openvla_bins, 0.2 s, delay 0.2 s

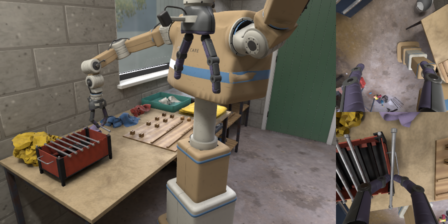R -356 68 1276, 0 93 36, 72 -25 64, 3, tips 0 -10 146, 0 10 146. L 59 -72 536, -1 94 34, -48 -30 83, 126, tips 0 75 146, 0 -74 147. Base. Camera 672, 1 -94 -34

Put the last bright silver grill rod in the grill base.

122 139 127 128 121 125 0 128 128 128 128 128 128 128 128 128 128 128 128 255 128 128 128 128 128 128 128 128 128
